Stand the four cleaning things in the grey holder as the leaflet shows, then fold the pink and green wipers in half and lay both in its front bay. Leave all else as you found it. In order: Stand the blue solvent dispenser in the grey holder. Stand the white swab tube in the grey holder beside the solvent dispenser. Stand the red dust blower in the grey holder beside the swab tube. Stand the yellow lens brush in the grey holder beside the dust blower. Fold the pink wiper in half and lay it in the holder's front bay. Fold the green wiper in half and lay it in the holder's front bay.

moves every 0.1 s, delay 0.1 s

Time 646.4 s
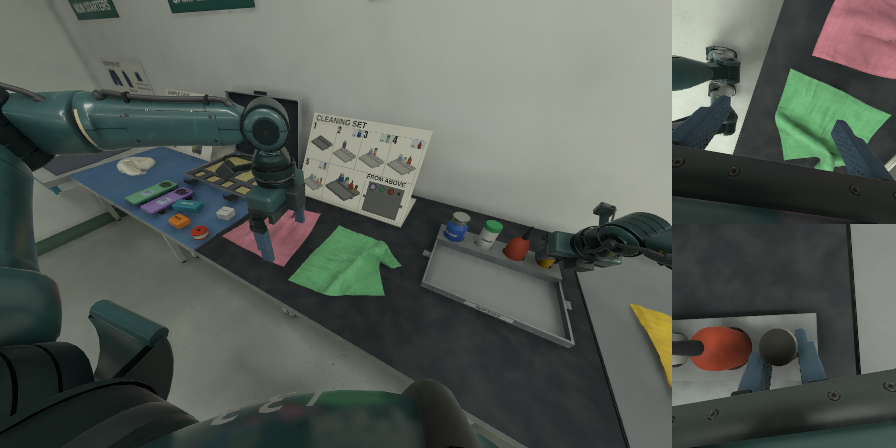C540 R636608351520583551593500464025e626537252 L476579335500600500535500594110e404520316

hold
R500500500500500500500
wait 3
R500500500500500500514
hold
hold
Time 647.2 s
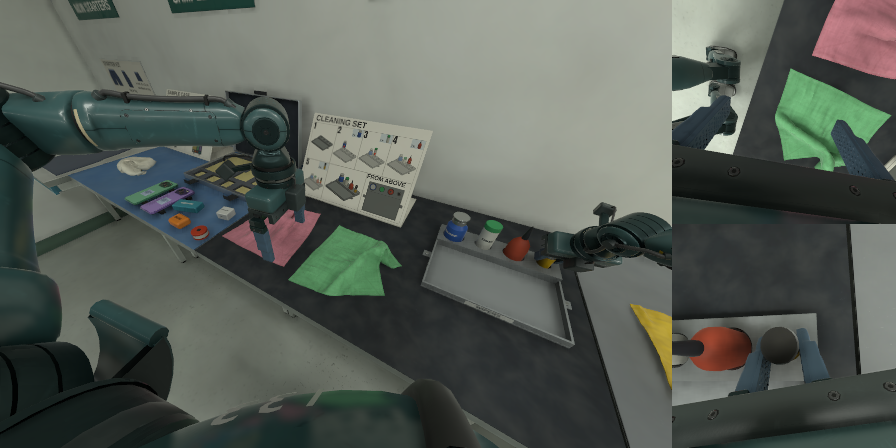C540 R636608351520583551593499464033e626537252 L476579335500600500535500594110e404520316

hold
R499498499 L500501502500501500460
R498493495 L502503506500503500460
R496484490500500501500 L504507513500506500460
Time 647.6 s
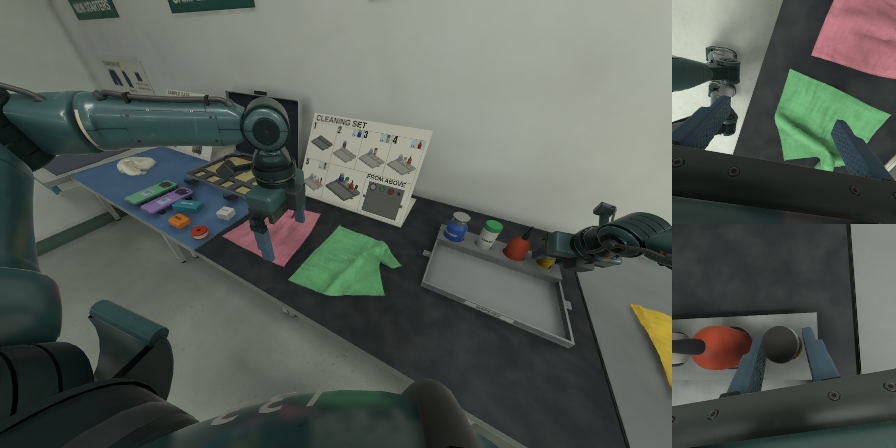C540 R636607350520583551593499464039e626536250 L477579336500600500537500593101e405520316

R494473483 L506512523500510500460
R489465479499499500500 L508517532500514500460
R483463477498498499500 L510520538500516500460
R474471481496495498500 L511521540500517500467e523506515
